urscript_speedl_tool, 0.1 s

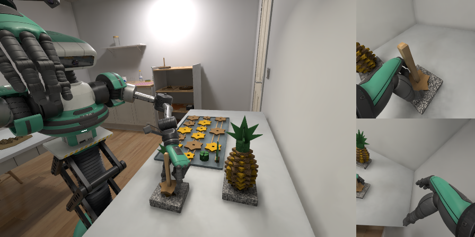R -224 39 275, 0 100 0, 83 0 -56, 96, tips 15 -12 123, 21 106 124, 4 106 125, -13 107 122, -28 104 102. L -56 413 454, -29 91 -28, -67 1 75, 36, tips 15 -11 124, 15 -79 126, 6 -45 63, -10 -43 56, -22 -42 50. Base. Camera 468, -2 35 94, 100 7 0

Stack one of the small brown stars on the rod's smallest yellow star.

speedl(in_tool([0.000, 0.000, 0.000, 0.00, 0.00, 0.00]), a=5) # right
rq_move(0) # right
set_thumb([0.000, 0.000, 0.000]) # right
set_index([0.000, 0.000, 0.000]) # right
set_middle([0.000, 0.000, 0.000]) # right
set_ring([0.000, 0.000, 0.000]) # right
set_little([0.000, 0.000, 0.000]) # right
speedl(in_tool([-0.002, 0.000, 0.005, 0.00, 0.00, 0.00]), a=5) # left
rq_move(158) # left
set_thumb([0.000, 0.000, 0.000]) # left
set_index([0.000, 0.000, 0.000]) # left
set_middle([0.000, 0.000, 0.000]) # left
set_ring([0.000, 0.000, 0.000]) # left
set_little([0.000, 0.000, 0.000]) # left
set_base([0.000, 0.000, 0.00])
